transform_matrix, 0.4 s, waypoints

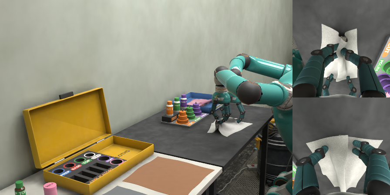R 344 153 18, 1 1 -100, -100 0 -1, 62, tips 0 -43 146, 12 37 147, -12 36 147. L 344 326 57, 1 1 -100, 100 0 1, 0, tips 0 6 144, 12 -7 146, -12 -7 145. Base. Camera -273 1893 597, 54 -81 -24, -83 -55 -3
right matrix: 0.001 -1.000 0.014 0.344 -1.000 -0.001 0.005 0.153 -0.005 -0.014 -1.000 0.018; gripper: 0.062; thumb: 0.000 -0.043 0.146; index: 0.012 0.037 0.147; middle: -0.012 0.036 0.147
left matrix: 0.002 1.000 0.012 0.344 1.000 -0.002 0.006 0.326 0.006 0.012 -1.000 0.057; gripper: 0.000; thumb: 0.000 0.006 0.144; index: 0.012 -0.007 0.146; middle: -0.012 -0.007 0.145
base: 0.000 0.000 0.000

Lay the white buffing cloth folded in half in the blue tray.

right matrix: 0.001 -0.999 0.040 0.350 -1.000 -0.001 0.007 0.153 -0.007 -0.040 -0.999 0.016; gripper: 0.050; thumb: 0.000 -0.038 0.145; index: 0.012 0.035 0.146; middle: -0.012 0.034 0.147
left thumb: 0.000 -0.001 0.141; index: 0.012 0.000 0.143; middle: -0.012 -0.004 0.143
